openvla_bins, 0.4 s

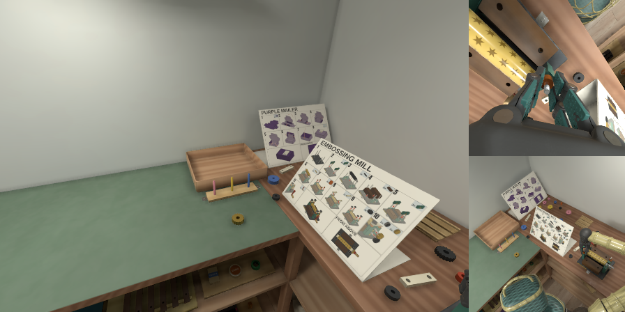R 510 296 423, 0 88 47, -77 -31 56, 19. Base. Camera 597, 0 -88 -47

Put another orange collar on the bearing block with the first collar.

129 129 128 128 128 128 25 128 128 128
